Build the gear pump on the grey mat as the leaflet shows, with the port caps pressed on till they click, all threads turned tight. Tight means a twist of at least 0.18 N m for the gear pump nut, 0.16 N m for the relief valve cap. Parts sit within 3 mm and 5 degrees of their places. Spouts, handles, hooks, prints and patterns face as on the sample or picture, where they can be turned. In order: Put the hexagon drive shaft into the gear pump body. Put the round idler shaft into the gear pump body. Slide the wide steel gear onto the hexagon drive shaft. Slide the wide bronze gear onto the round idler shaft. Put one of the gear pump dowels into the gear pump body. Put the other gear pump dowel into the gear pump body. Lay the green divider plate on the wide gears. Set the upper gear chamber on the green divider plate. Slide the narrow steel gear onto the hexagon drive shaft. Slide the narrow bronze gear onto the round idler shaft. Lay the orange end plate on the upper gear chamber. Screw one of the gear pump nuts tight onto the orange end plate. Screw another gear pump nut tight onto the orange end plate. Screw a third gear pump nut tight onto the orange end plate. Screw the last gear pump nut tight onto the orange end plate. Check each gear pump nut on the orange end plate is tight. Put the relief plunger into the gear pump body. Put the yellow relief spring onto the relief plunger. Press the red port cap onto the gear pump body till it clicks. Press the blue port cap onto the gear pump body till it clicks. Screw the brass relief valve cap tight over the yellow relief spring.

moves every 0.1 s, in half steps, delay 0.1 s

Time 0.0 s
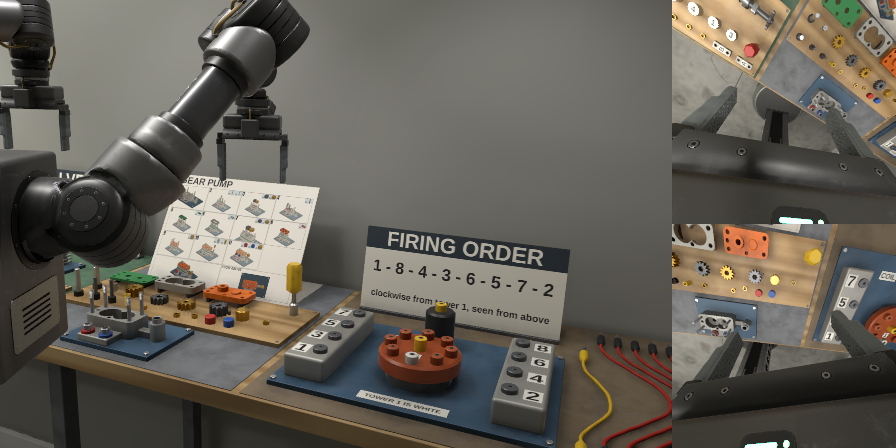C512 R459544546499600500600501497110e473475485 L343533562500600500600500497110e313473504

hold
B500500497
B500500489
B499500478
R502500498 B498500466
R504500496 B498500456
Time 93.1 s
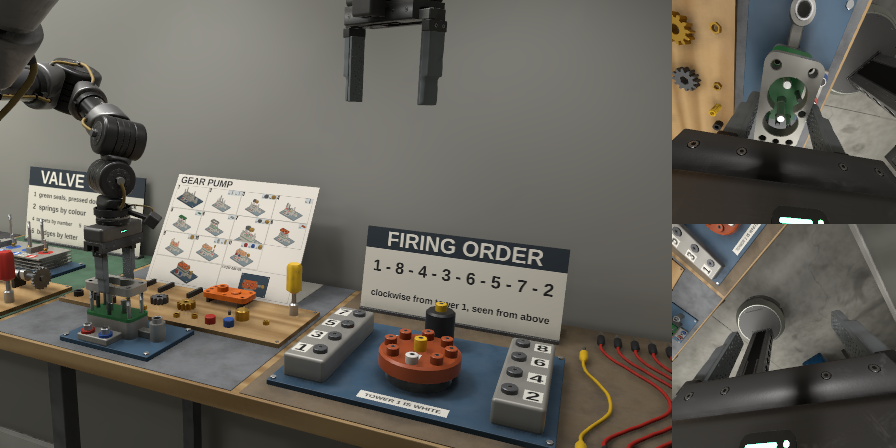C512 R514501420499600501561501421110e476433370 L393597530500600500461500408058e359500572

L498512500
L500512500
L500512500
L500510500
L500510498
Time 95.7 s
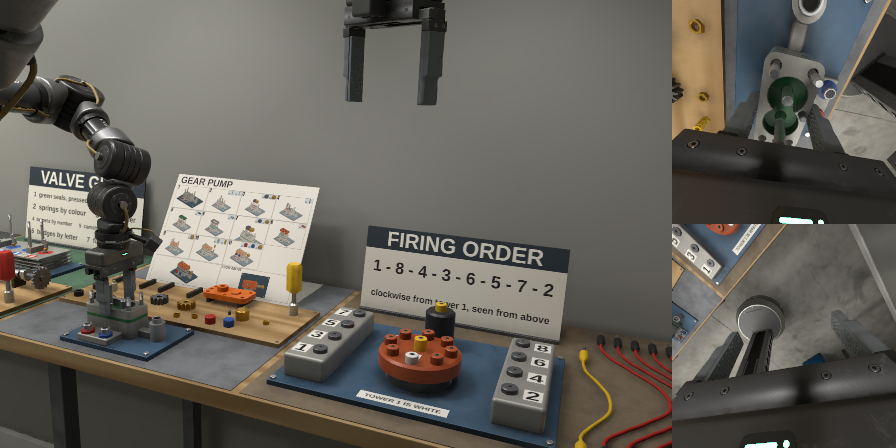C512 R514501419499600501561501421110e476433370 L393608530500600500461500408058e360509571

L500500500500500500510
L500500500500500500508
hold
hold
L500496500
L500480500
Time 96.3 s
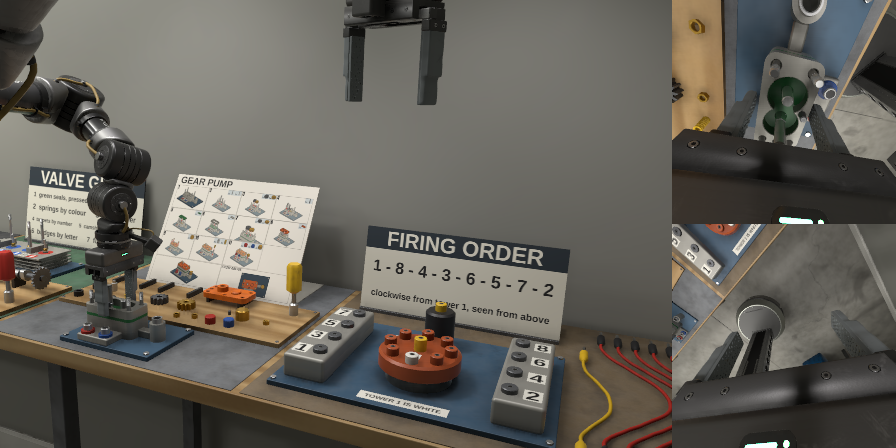C512 R514501420499600501561501421110e476433370 L393608530500600500461500408066e360509571

L500460500
L500436500
L500426504500500500486
L501432514500502500500
L505452533500506500500
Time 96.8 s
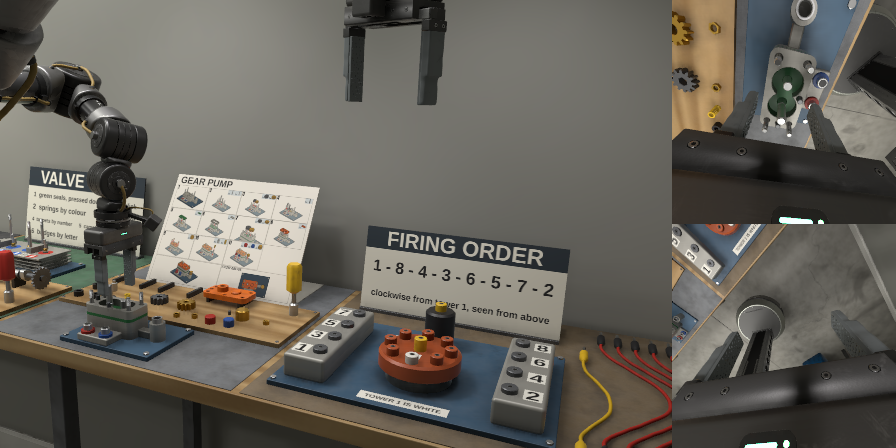C512 R514501420499600500561501421110e476433370 L393598530500600500461500408062e359502572

L513476563500512500500
L519496592500518500500e459486509
L523518612500520500500e461500509
L525536620500522500500e471508508
L523552616500522500500
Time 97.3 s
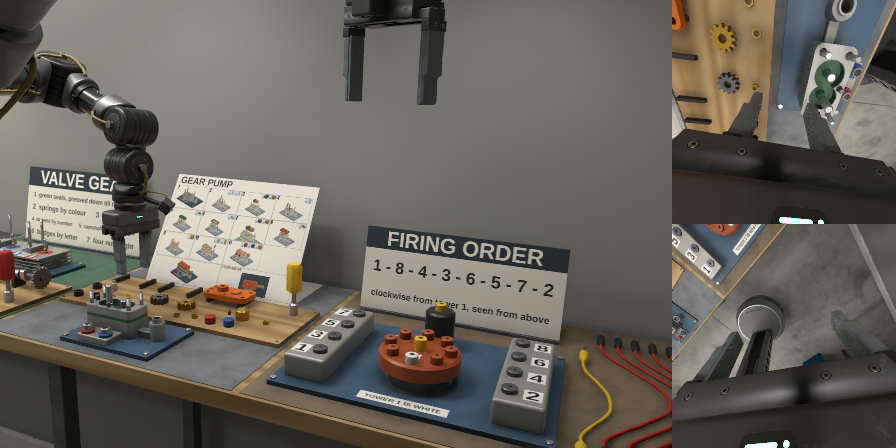C512 R514501420499600501561501421110e476433370 L397594548500600500450500413052e351496574

L521560610502520500500
L517566590502516500500
L515566567502512498500
L509558541502508498500
L504542520
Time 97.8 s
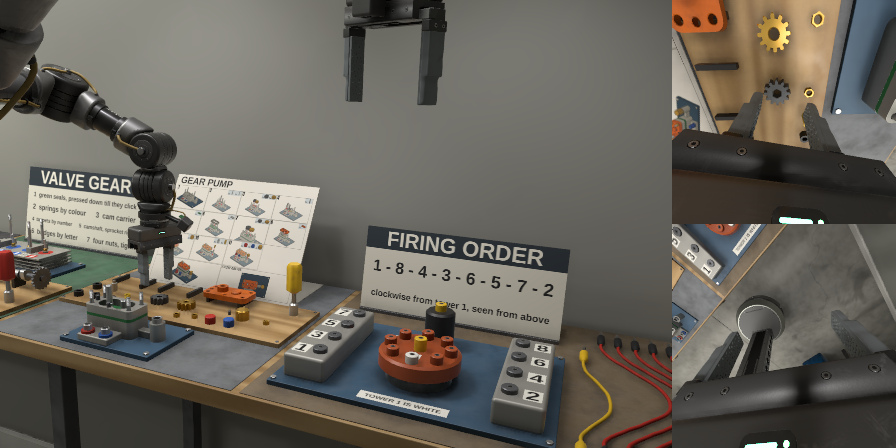C512 R514501420499600501561501421110e476433370 L402608570500600500439500421052e351504574

L502522506
L500508500500500500500
hold
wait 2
L500512500
L500522498
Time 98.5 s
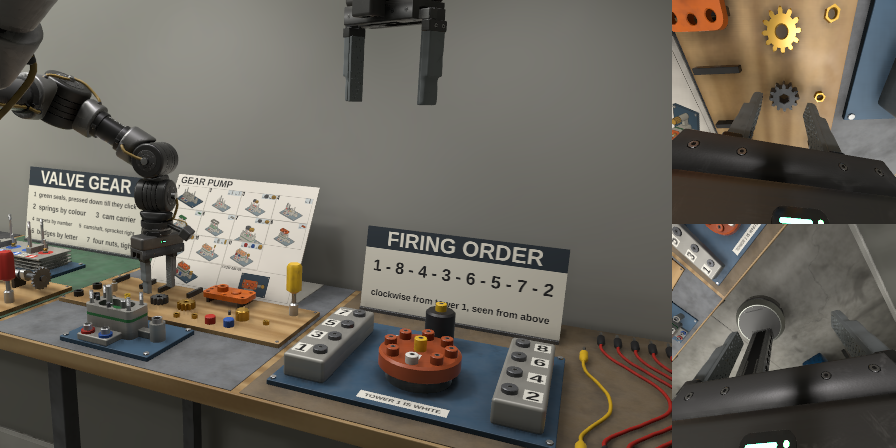C512 R514501420499600501561501421110e476433370 L402612572500600500438500422052e352507574

L500528498
L500524500
L500514500
L500506500
hold
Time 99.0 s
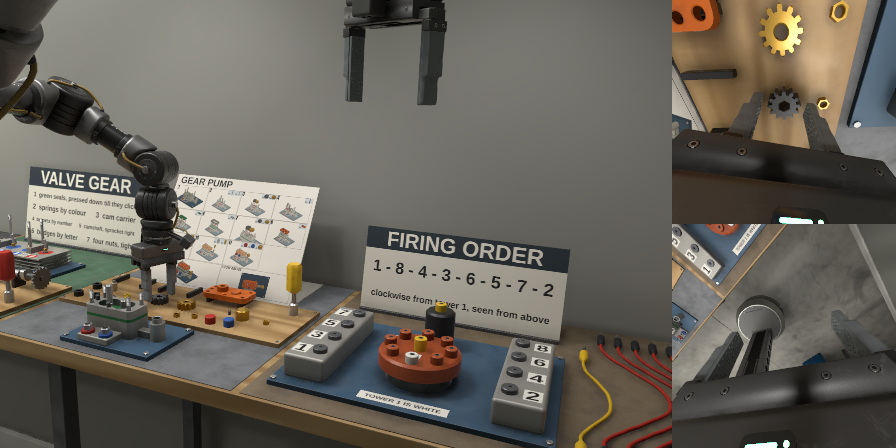C512 R514501420499600501561501421110e476433370 L402617572500600500438500421052e353510573

L500500500500500500460
L500500500500500500460
L500500500500500500460
L500500500500500500460
hold
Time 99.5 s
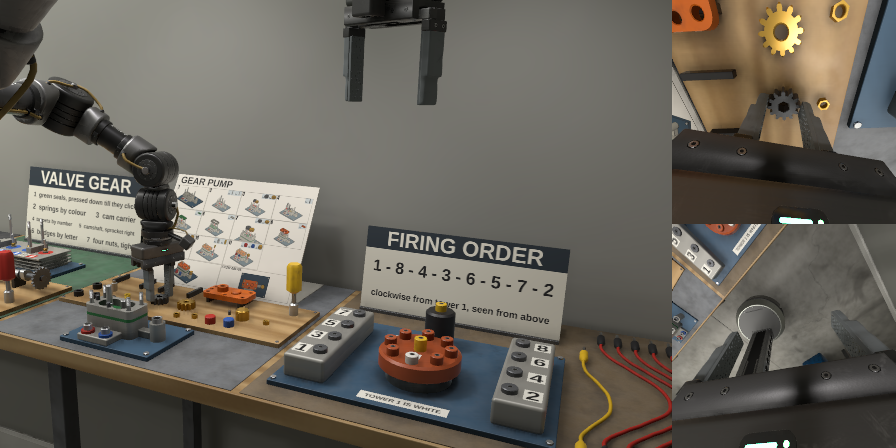C512 R514501420499600501561501421110e476433370 L402617572500600500438500421039e353511573

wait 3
L498486496
L497468492
L492444475e485460507
L486428455
L477420432
L472422418
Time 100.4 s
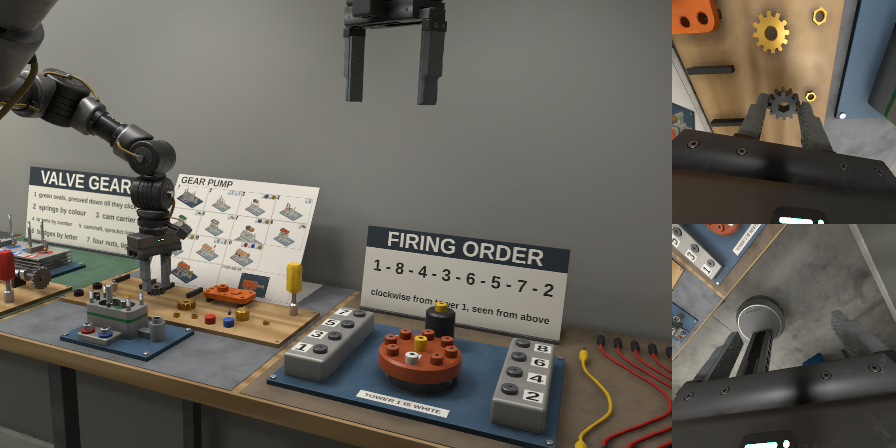C512 R514501420499600500561501421110e476432370 L401610569500600500438500421039e350505574

L469428407
L468434403
L468444401e510464497
L468456401
L471476411
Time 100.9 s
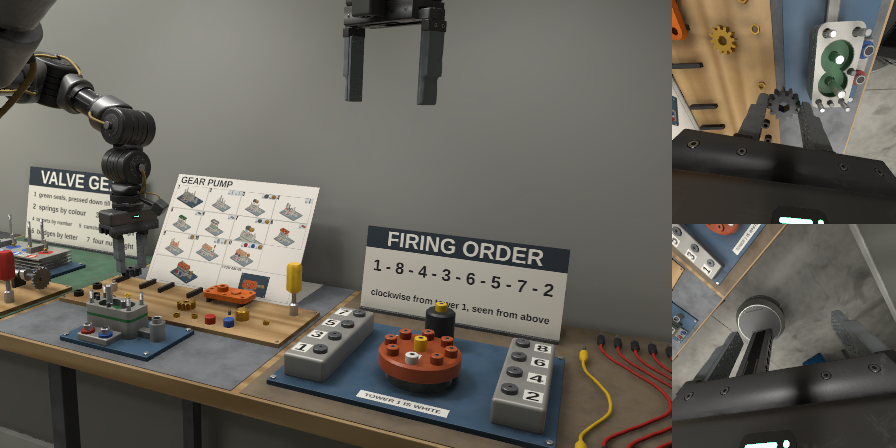C512 R514501420499600500561501421110e476433370 L395593549501600500438501421039e347496575

L476494428
L484512453
L492520473
L497518492
hold
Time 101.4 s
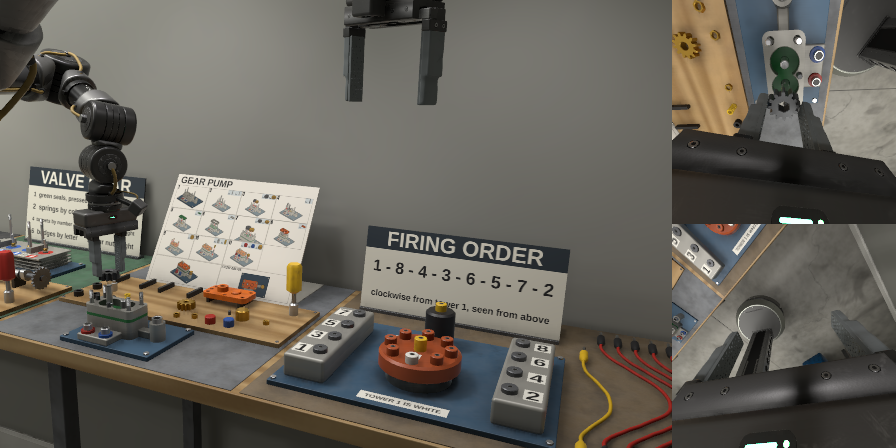C512 R514501419499600501561501421110e476433370 L389590532500600500438500421039e353496573

hold
hold
L500498498500498500500
L500502498
L502506498500498500500
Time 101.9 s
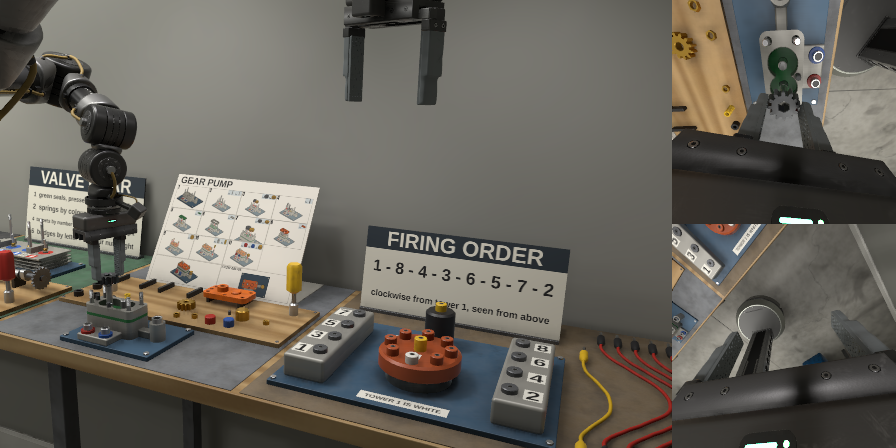C512 R514501419499600501561501421110e476433370 L389592532500600500438500421039e354497573

L500510500
L500512500
L500512500
L500512500
L500512500
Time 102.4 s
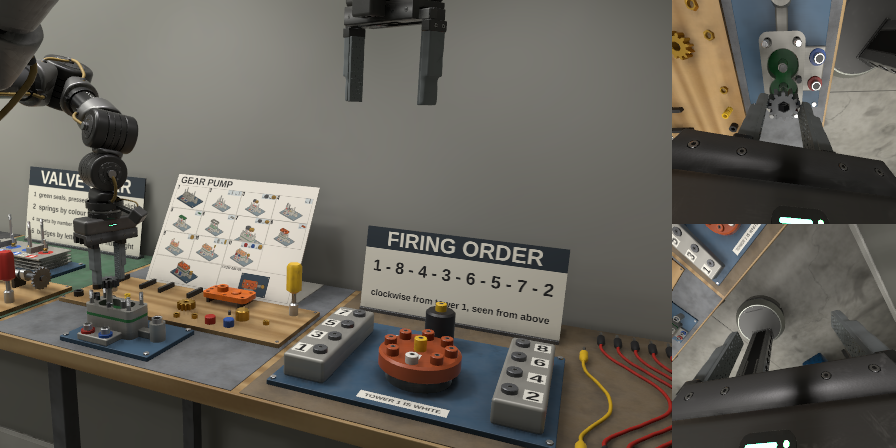C512 R514501420499600501561501421110e476433370 L389594532500600500439500421039e354499573

L500512500
L500512500
L500512500
L498512500
L498512500
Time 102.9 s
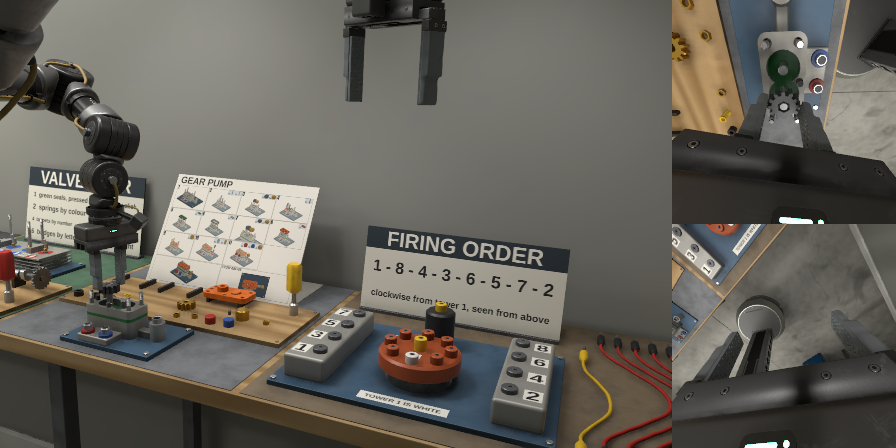C512 R514501420499600501561501421110e476433370 L389597532500600500439500421039e354501573

L500512500
L500512500
L500512498
L500512498
L500512498
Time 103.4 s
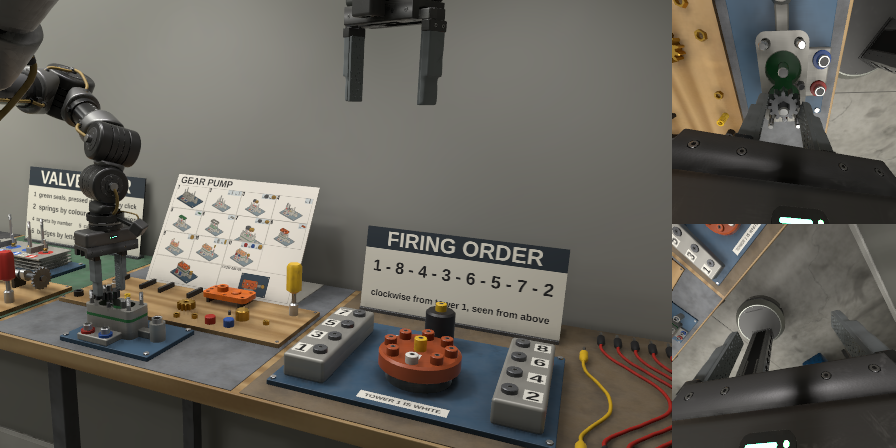C512 R514501420499600501561501421110e476433370 L389600532500600500439500421039e354504573

L500512500
L500512500
L500512502
L500512500
L498510500
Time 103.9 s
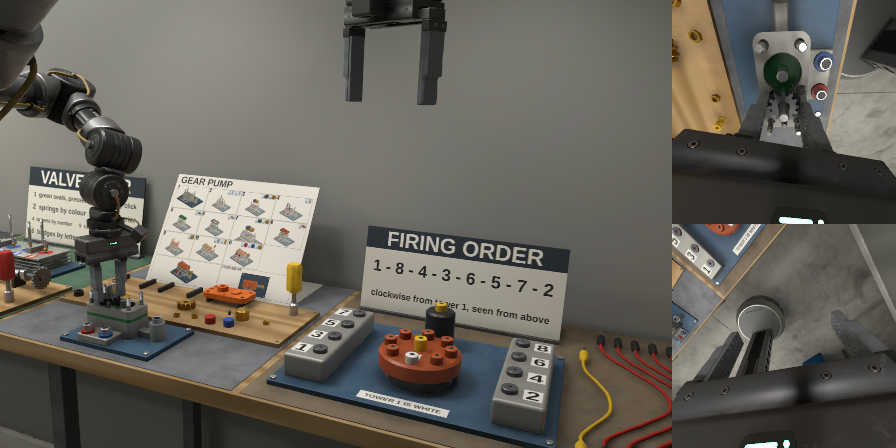C512 R514501420499600501561501421110e476433370 L389603532500600500439500421039e355506573

L500506498
L500502500
hold
hold
L500500500500500500510
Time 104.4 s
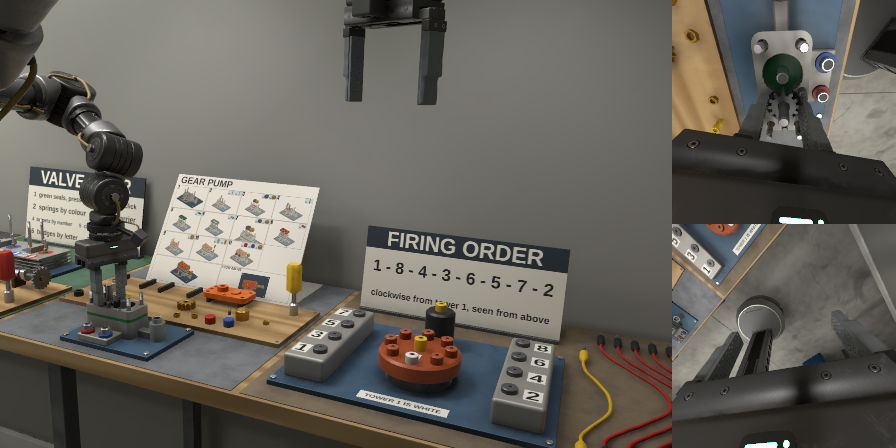C512 R514501420499600501561501421110e476433370 L389605532500600500439500421039e355507573

L500500500500500500507
hold
hold
L500490500
L500476500
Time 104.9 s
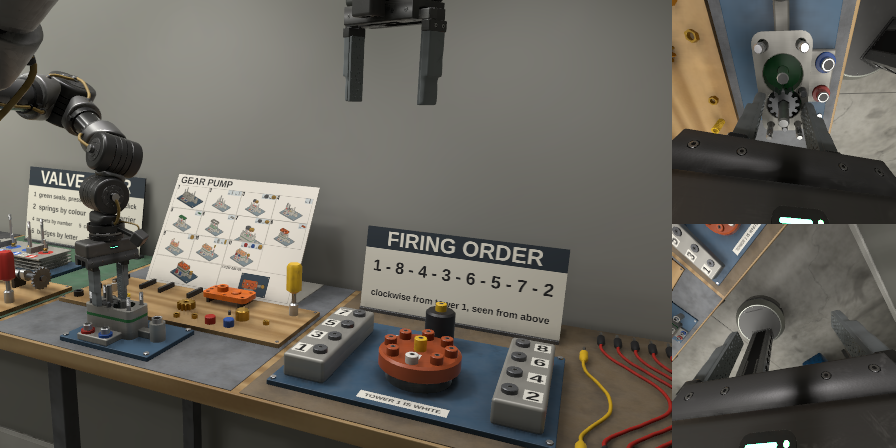C512 R514501420499600501561501421110e476433370 L389605532500600500439500421046e355507573

L500458500e500460504
L500442500
L507440509500500500507
L519452520
L537474539500498500500
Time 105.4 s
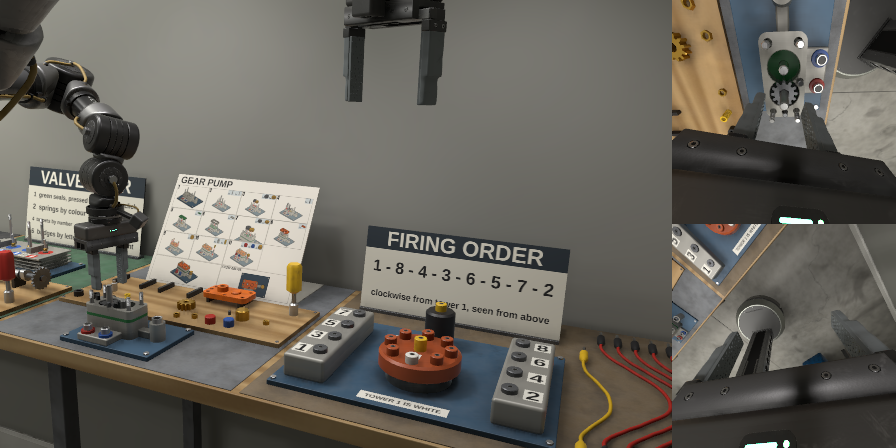C512 R514501420499600500561501421110e476433370 L390595532500600500439500421046e354499573

L557498563
L572518578
L578534584500498500500
L578546584e537522491
L576554582e547526486
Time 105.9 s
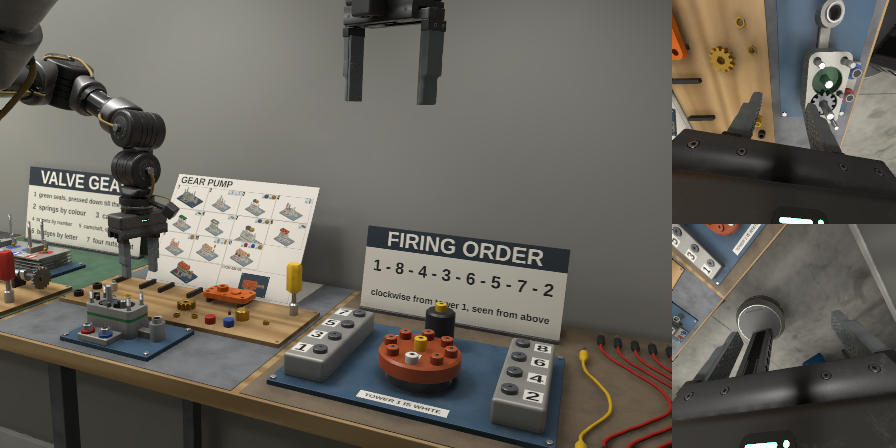C512 R514501420499600501561501421110e476433370 L403595546500600499440500420053e356498573

L568558576
L559560563502498498500
L542556548
L526548528
L513532513
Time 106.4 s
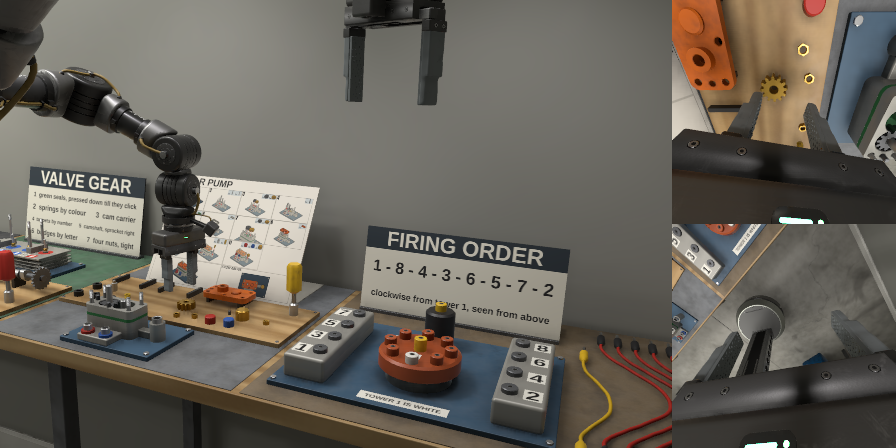C512 R514501420499600501561501421110e476433370 L418608562500600499441500419053e366506569

L504516504
hold
hold
hold
hold
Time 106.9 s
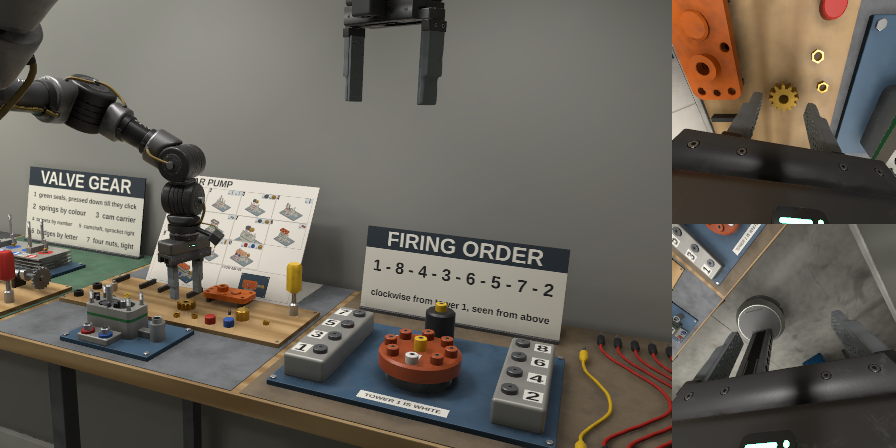C512 R514501419499600501561501421110e476433370 L419612564501600500441500419053e368509568

L500512500
L500522500
L500528500
L502522500
L500514500
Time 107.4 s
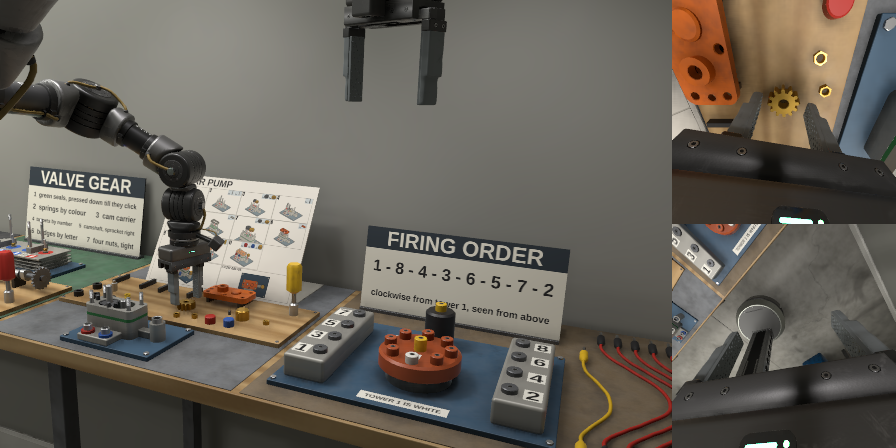C512 R514501420499600501561501421110e476433370 L419616564501600500441500419053e369511568

hold
hold
L500498500500500500460
L500498500500500500460
L500500500500500500460
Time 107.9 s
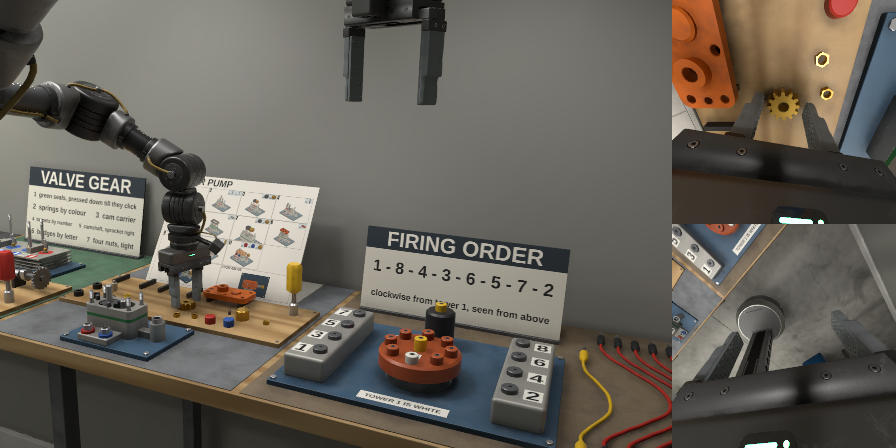C512 R514501419499600501561501421110e476433370 L419617564501600500441500419042e369512567

L500500500500500500490
L500500500500500500490
L500500500500500500490
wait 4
L500484500
L496466498
L489440483500498500500
L477426462500494500500e479446514
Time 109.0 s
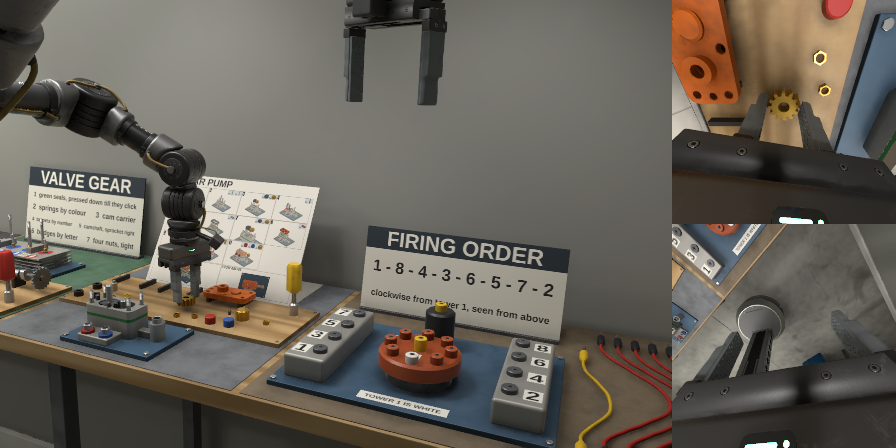C512 R514501420499600500561501421110e476433370 L419613564501600500441500419039e368511568

L465418439500490500500e469442516
L452422424500486502500
L445432409498484502500
L441442405498482502500
L438460403498482502500
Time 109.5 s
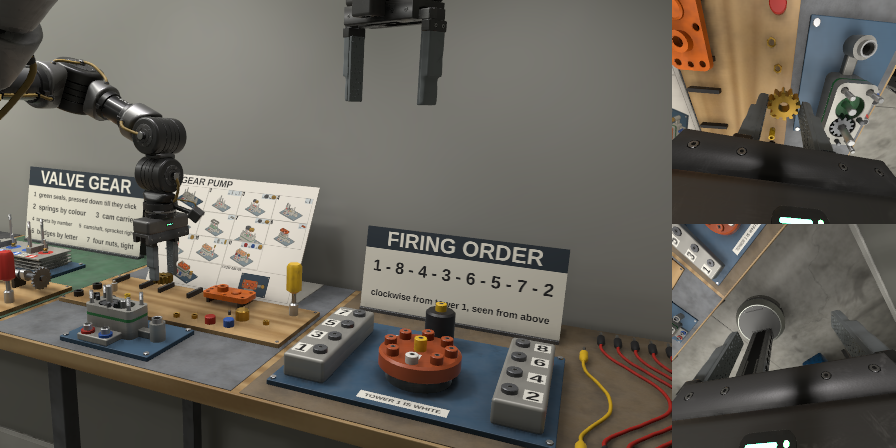C512 R514501419499600501561501421110e476433370 L410596548501600500449501414039e361499571

L441478405500482500500
L450504418500484500500e514510495
L463524437500488502500e522520496
L477536462498494502500e517526493
L489534481
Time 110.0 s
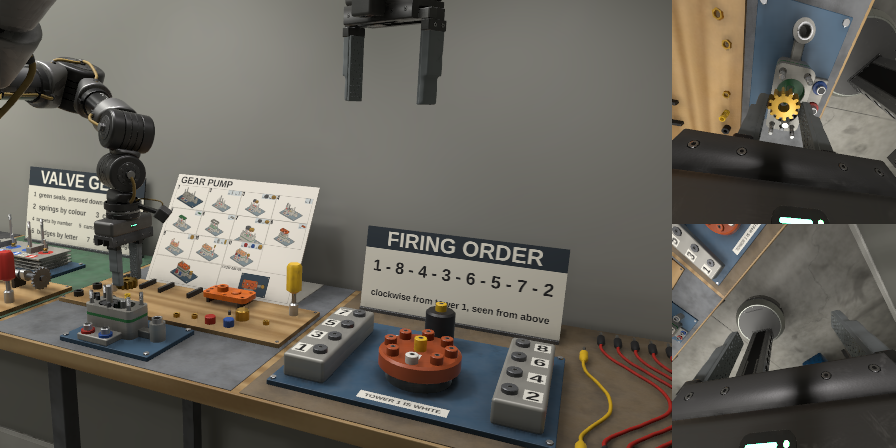C512 R514501419499600501561501421110e476433370 L398595529500600501460501408039e362499571

L496524494
hold
hold
hold
hold
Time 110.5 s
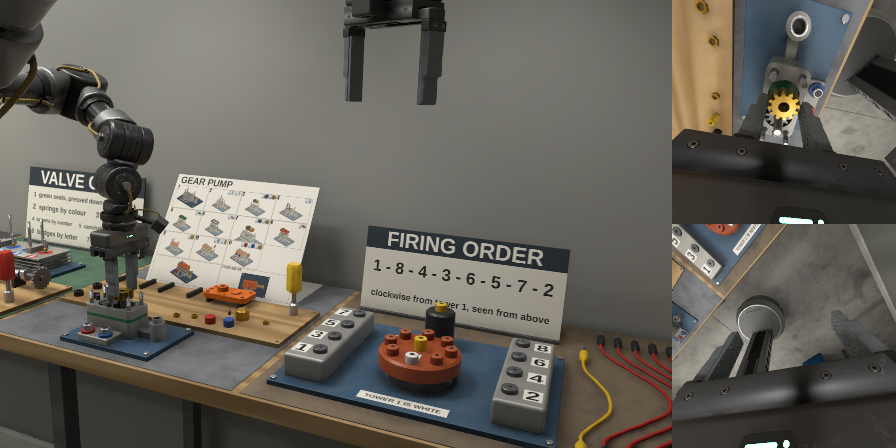C512 R514501420499600500561501421110e476433370 L397599528500600500461500408039e363503570

hold
L500498500500498500500
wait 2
L500500500
L500502500500502500500
L500506500
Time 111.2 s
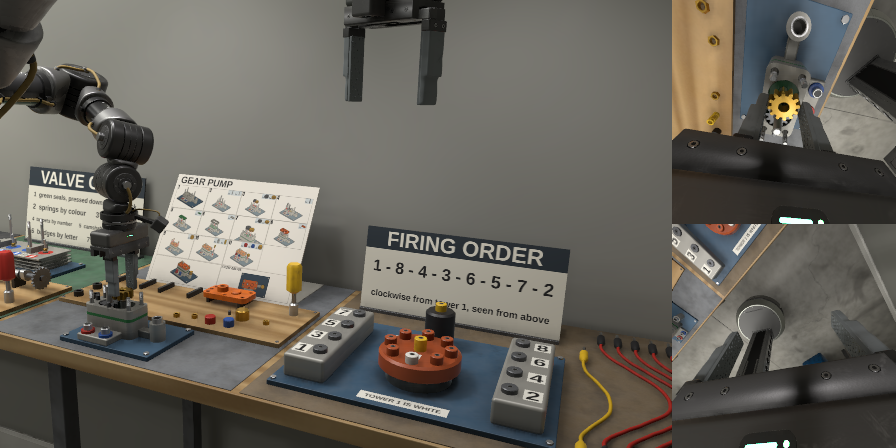C512 R514501420499600501561501421110e476433370 L397598528500600500461500408039e363503570

L500508500500502500500
L500510500
L500510500
L500510500
L500510500
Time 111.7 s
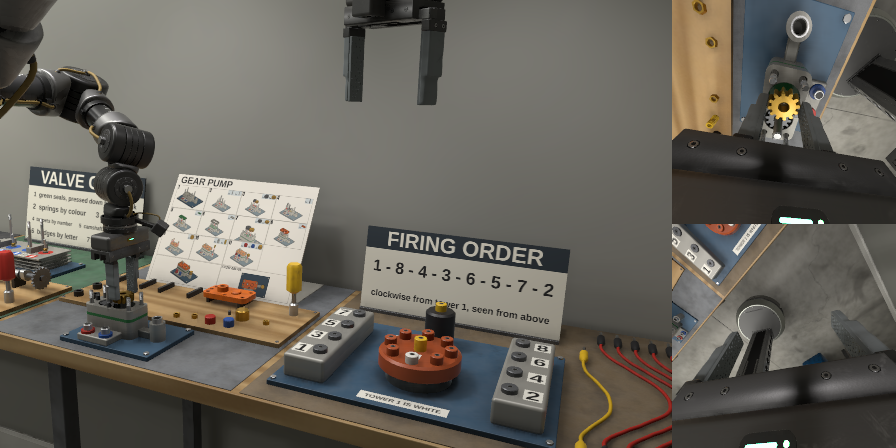C512 R514501420499600501561501421110e476433370 L397600528500600500460500408039e363505570

L500512500
L500512500
L500510500
L500510500
L498510500
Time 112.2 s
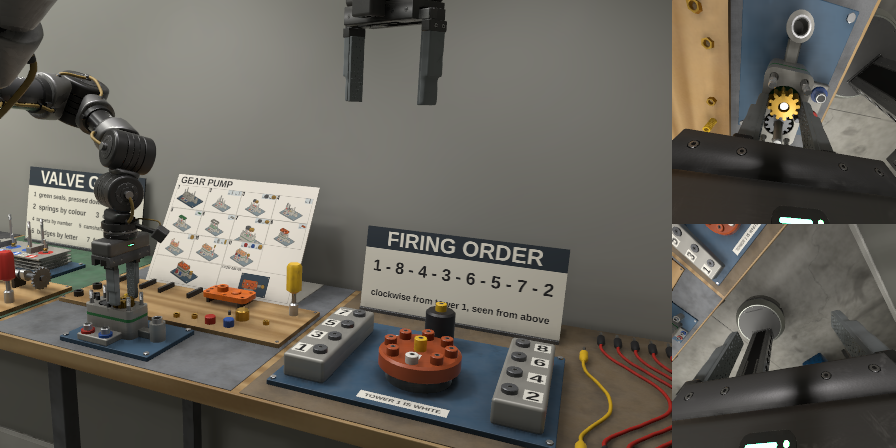C512 R514501420499600501561501421110e476433370 L397603528500600500460500408039e363507570

L498508500
hold
L500502500
hold
hold
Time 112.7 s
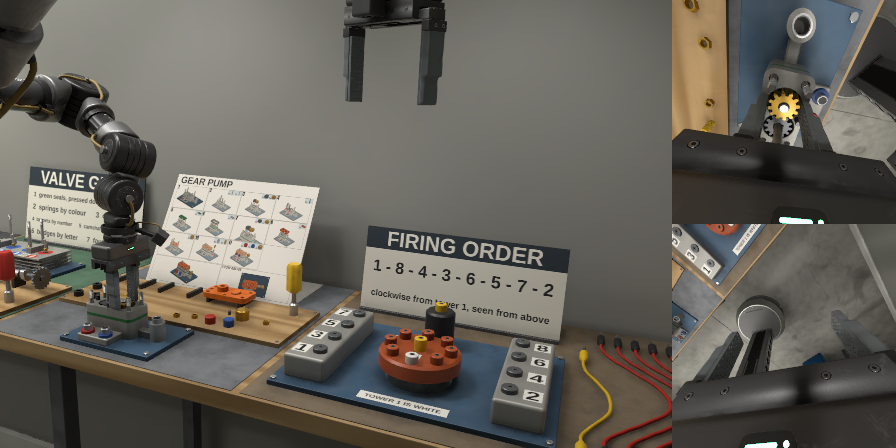C512 R514501420499600501561501421110e476433370 L397605528500600500460500408039e363508570

L500498500500500500510
L500498500500500500507
hold
hold
L500498500
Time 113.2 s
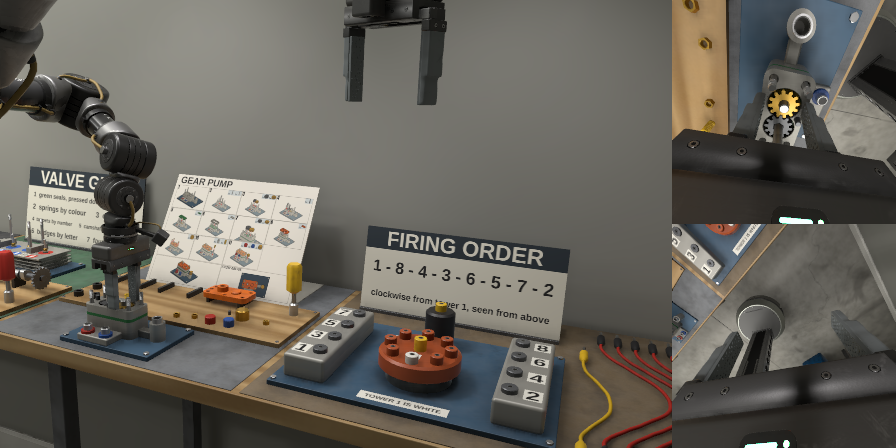C512 R514501420499600501561501421110e476433370 L397605528500600500460500408046e363508570

L500486500
L500472502500500500524
L507458509
L520454522
L541460543
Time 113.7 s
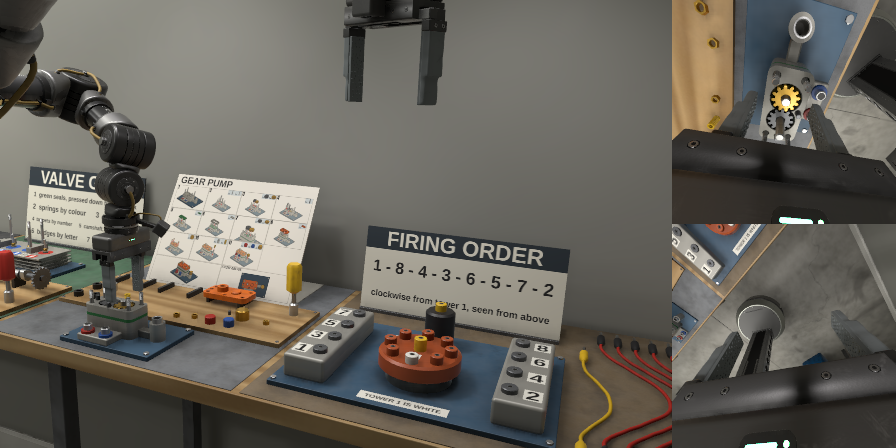C512 R514501420499600501561501421110e476433370 L398599529500600500460500408070e363505571

L557470563e502468498
L570486578e508478499
L578498584e521490492
L579510589e529500490
L579516587
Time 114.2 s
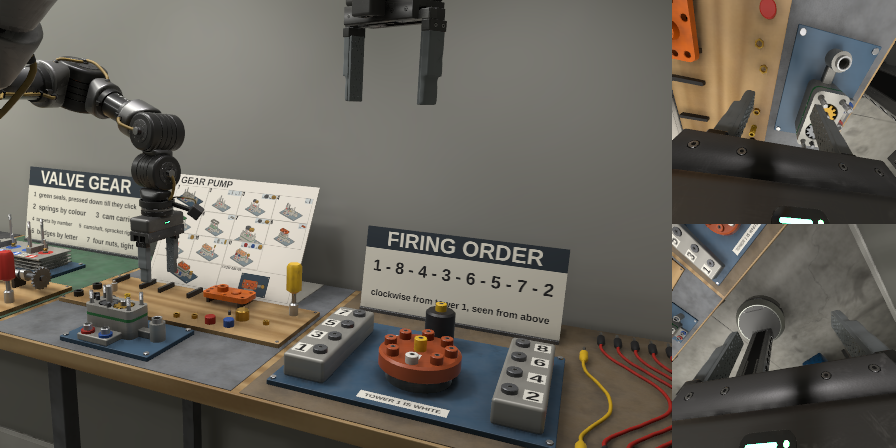C512 R514501420499600501561501421110e476433370 L411595543500600499460499408070e364499570

L577524586
L577528586
L575534586
L576536582
L567538572
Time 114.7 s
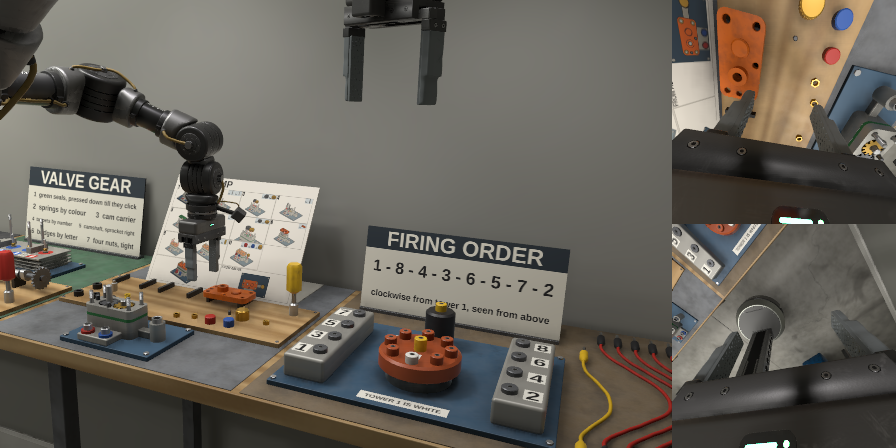C512 R514501420499600501561501421110e476433370 L431601565500600499460499408070e375503565

L556538559502498500500
L537534541
L522526526
L509516511
L504506504502500498500
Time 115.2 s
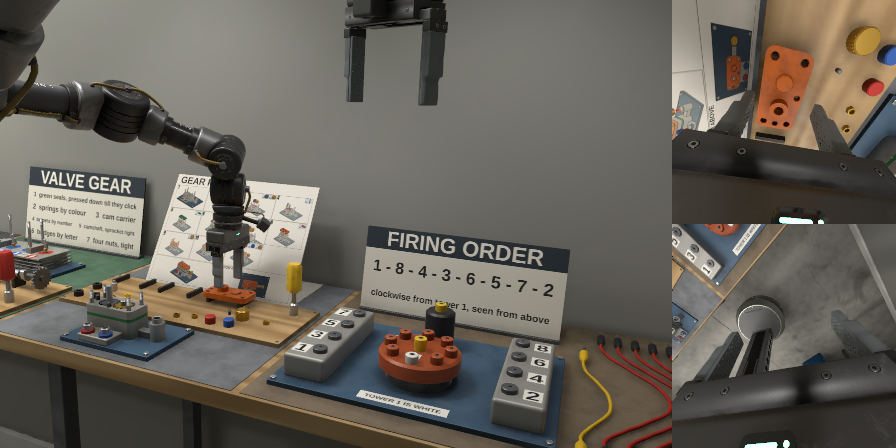C512 R515501419499600501561501421110e476433370 L441608576500600499461499408070e390511555

hold
hold
hold
hold
L500510500
L500520500
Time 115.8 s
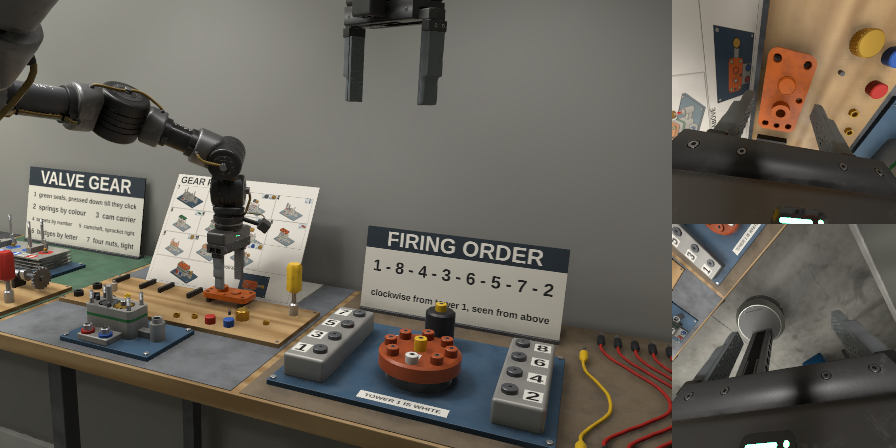C512 R514501420499600501561501421110e476433370 L441609577500600500461500408070e390512554

L500530500
L500532500
L500528500
L500522500
L500510500
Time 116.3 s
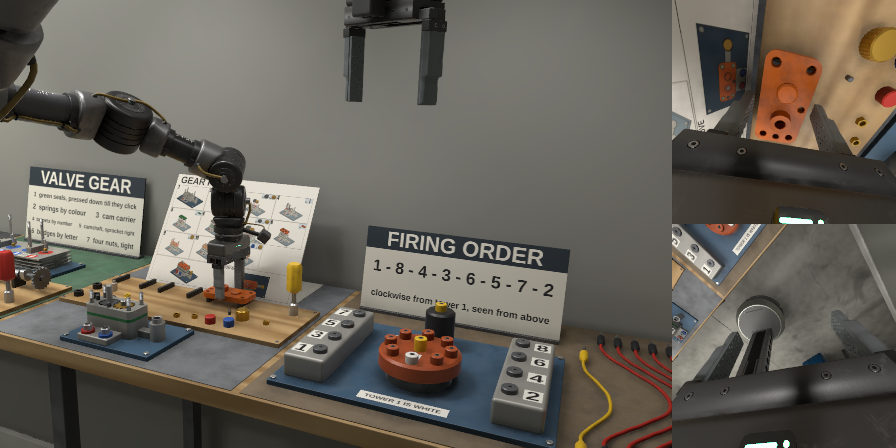C512 R514501420499600501561501421110e476433370 L441615577500600500461500408070e392517552

hold
hold
L500500500500500500460
L500500500500500500460
L500500500500500500460
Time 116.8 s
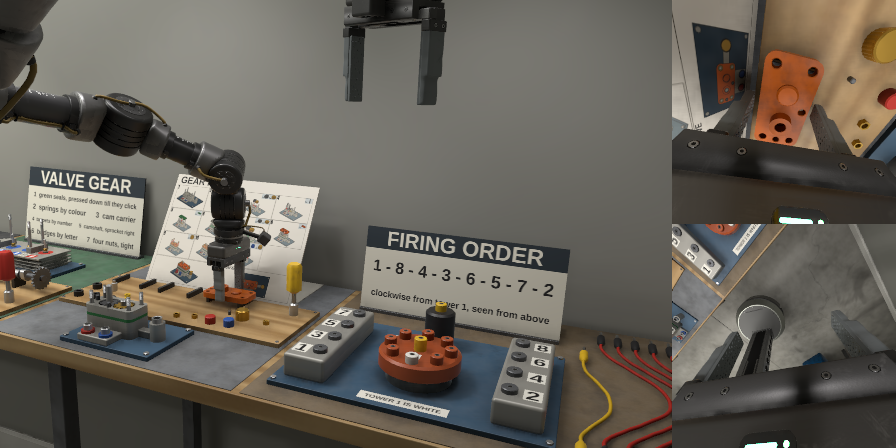C512 R514501420499600501561501421110e476433370 L441616577500600500461500408070e392518551

L500500500500500500460
L500500500500500500490
L500500500500500500490
L500500500500500500490
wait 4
L493486493
L483474483e469466534
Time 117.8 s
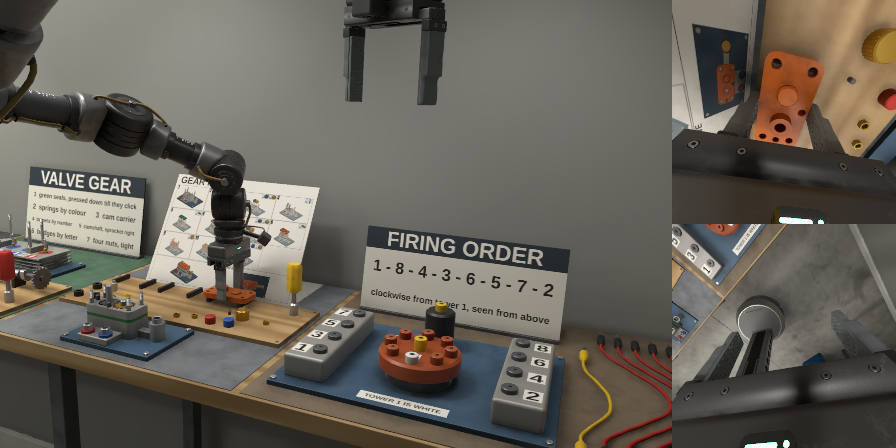C512 R514501420499600501561501421110e476433370 L441616577500600500461500408058e392518551

L463456465e441442556
L442444445e423442566
L425438430e413446565
L418440421e412452553
L412442417
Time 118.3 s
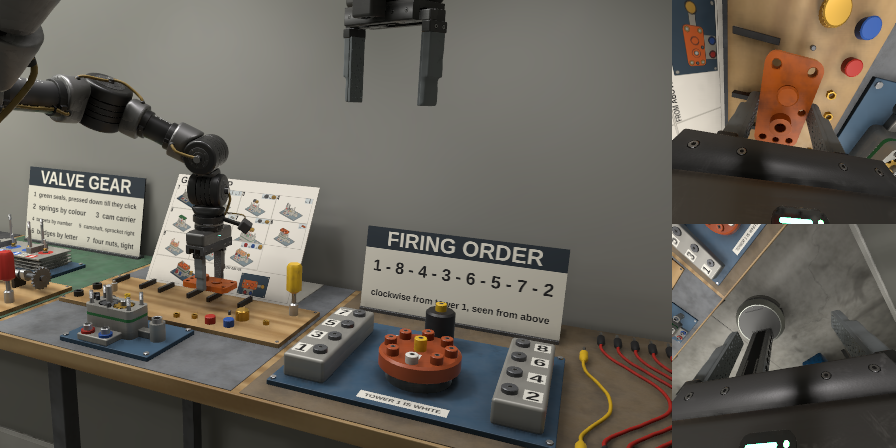C512 R514501420499600500561501421110e476433370 L430606566501600501461501408058e378508563

L412448415
L413454413
L413456413
L411460413e457478515
L409468412e469480510
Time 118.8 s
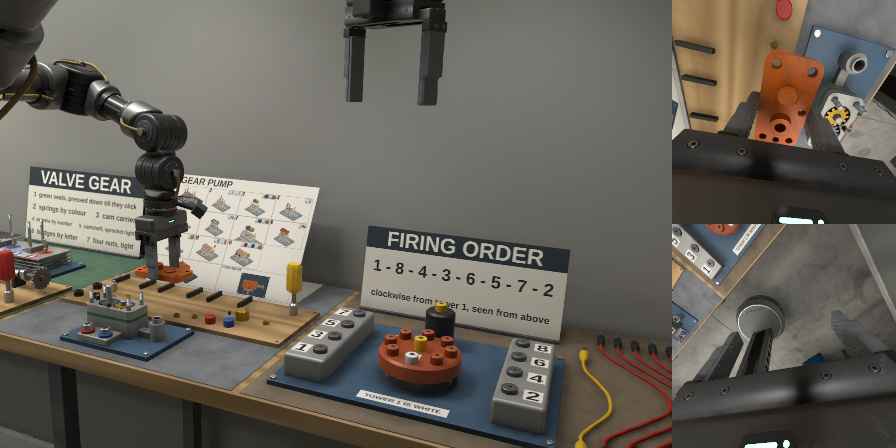C512 R514501420499600501561501421110e476433370 L410594546501600501461501408058e362500571

L418484421e481488507
L431496434
L453512454
L472520472
L489516487
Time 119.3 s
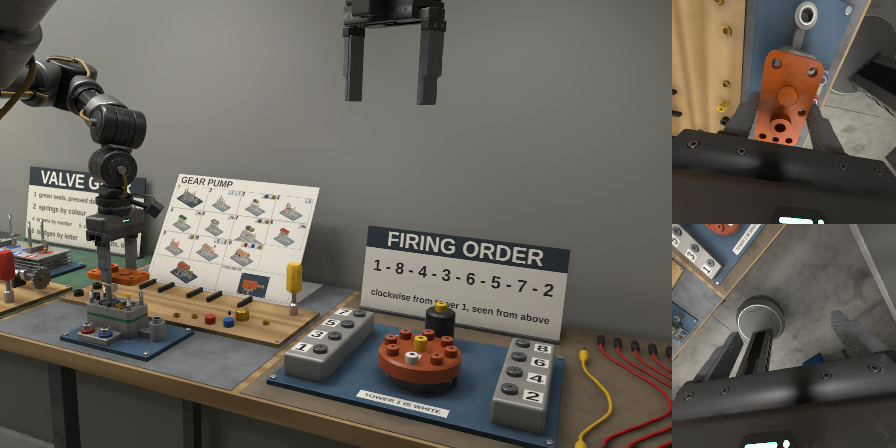C512 R514501419499600501561501421110e476433370 L394592531501600501461501408058e357499572

hold
hold
hold
hold
L500502500
L500504500
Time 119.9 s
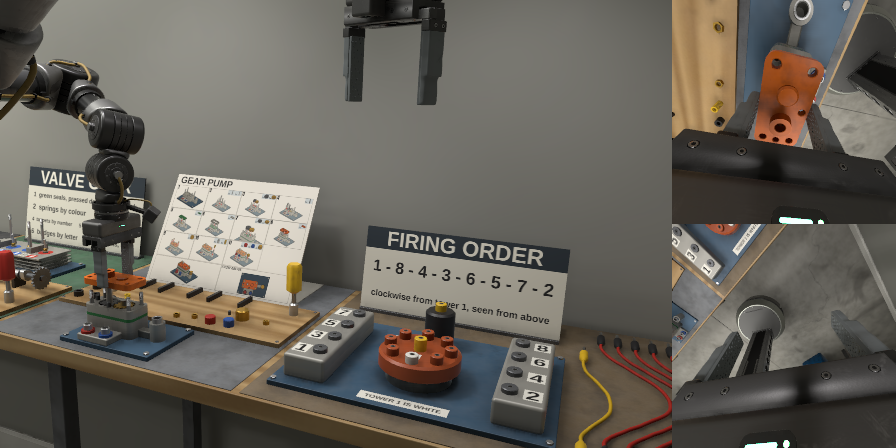C512 R514501420499600501561501421110e476433370 L393594530500600500461500408058e358501572

L500506500
L500506500
L500508500
L500510500
L500510500
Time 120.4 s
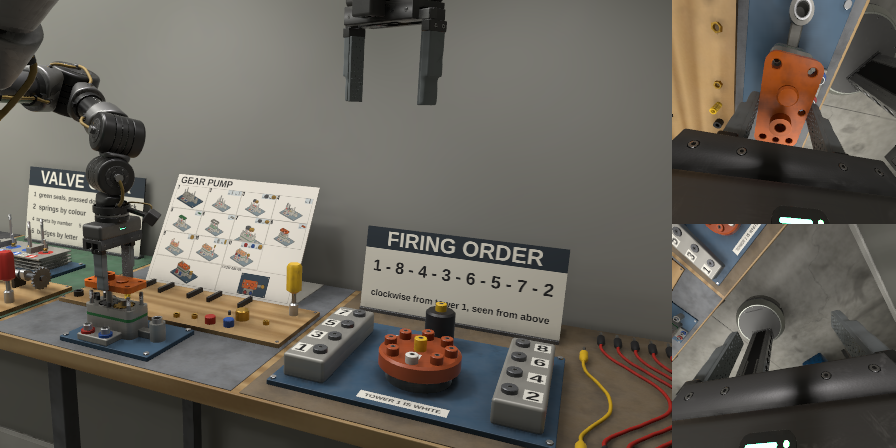C512 R514501420499600501561501421110e476433370 L393596530500600500461500408058e358502572

L500512500
L498512500
L498512500
L500510500
L500512500
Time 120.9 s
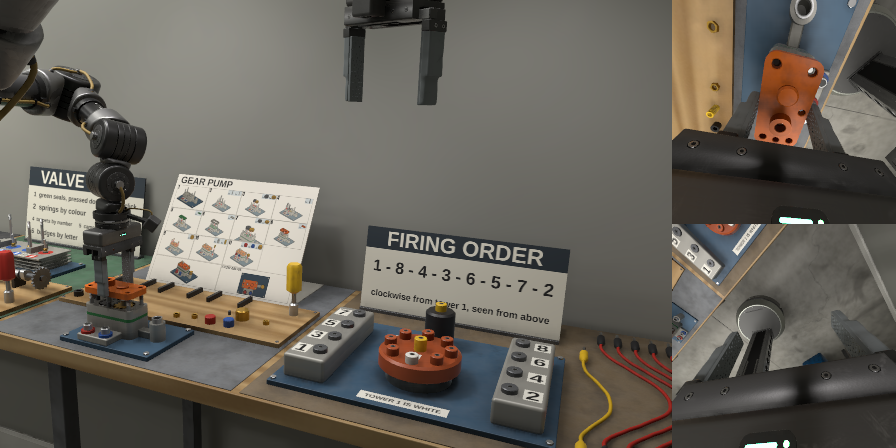C512 R514501420499600501561501421110e476433370 L393599530500600500461500408058e358504572

L500512500
L500512500
L500510498
L500512498
L500512500
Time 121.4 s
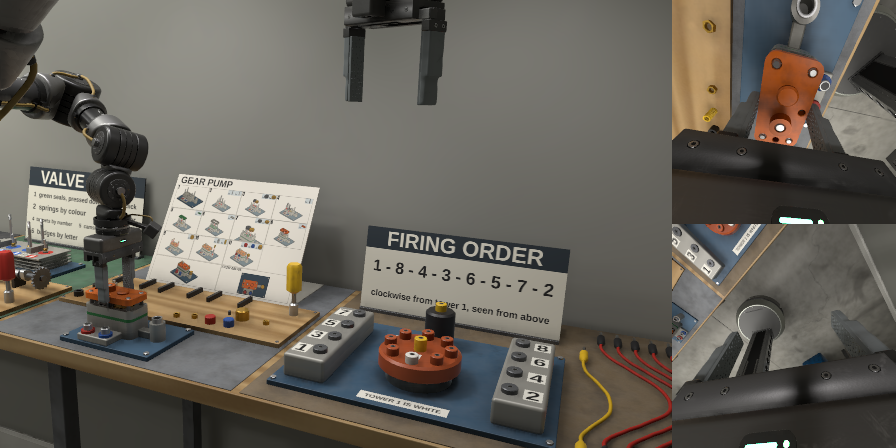C512 R514501420499600500561501421110e476433370 L393602530500600500461500408058e358507572

L500512500
L498512500
L498514500
hold
hold
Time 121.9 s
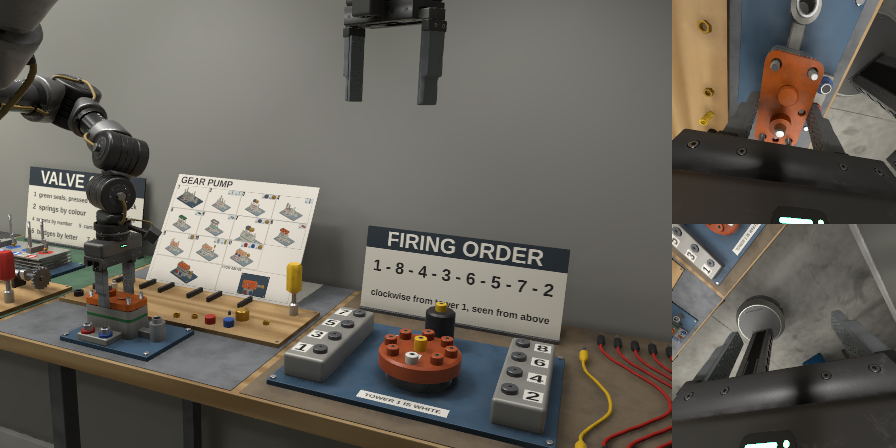C512 R514501419499600501561501421110e476433370 L393604530500600500461500408058e358509572

L500498500
hold
hold
hold
hold
hold
